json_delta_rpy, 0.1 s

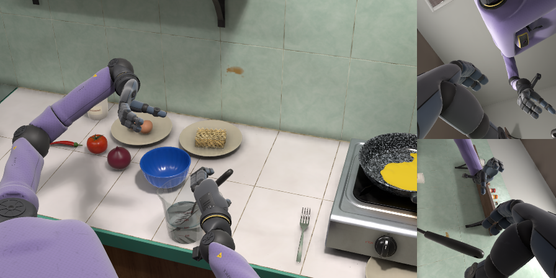R 528 174 269, 71 60 -37, -27 72 64, 63, tips 16 1 105, 26 79 107, 7 79 107. L 453 375 366, 49 -84 -23, 80 54 -27, 83, tips 16 11 104, 26 -92 107, 7 -92 107. Camera 56 -820 1181, 34 74 -57, 90 -44 -3

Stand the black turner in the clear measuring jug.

{"right": {"position": {"x": -8.5, "y": -17.4, "z": 4.2}, "grip": 0.91, "thumb": {"thumb_x": 0.0, "thumb_y": -1.7, "thumb_z": 0.0}, "index": {"index_x": 0.0, "index_y": 1.9, "index_z": 0.0}, "middle": {"middle_x": 0.0, "middle_y": 1.9, "middle_z": 0.0}}}
